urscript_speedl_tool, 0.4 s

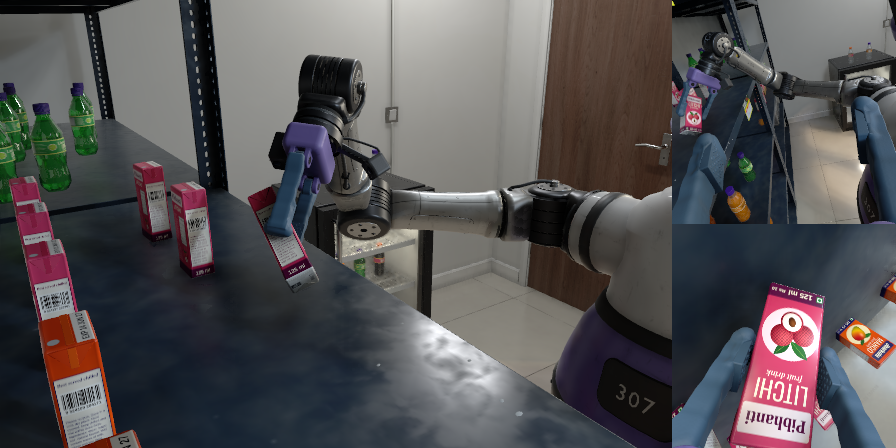R -62 210 580, -26 72 -64, -10 -68 -72, 46. L 365 97 431, -51 7 86, 86 -4 51, 100. Camera 286, -1 33 95, 100 3 0

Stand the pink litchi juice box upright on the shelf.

speedl(in_tool([-0.009, -0.012, -0.015, 0.25, -0.31, -1.00]), a=5) # right
rq_move(160) # right
speedl(in_tool([0.000, 0.000, 0.000, 0.00, 0.00, 0.00]), a=5) # left
rq_move(0) # left
